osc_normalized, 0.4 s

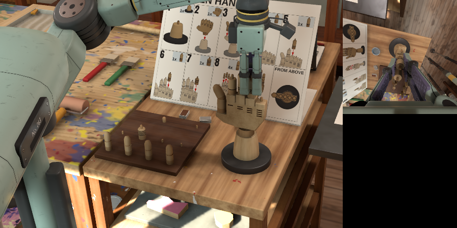R 504 -478 202, 0 0 -100, -99 14 0, 17. Base. Camera -573 -428 799, 84 10 -53, 8 -100 -6

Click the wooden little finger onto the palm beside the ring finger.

[0.000, 0.001, 0.025, 0.000, 0.000, 0.000, 0.44, 0.000, 0.000, 0.000]
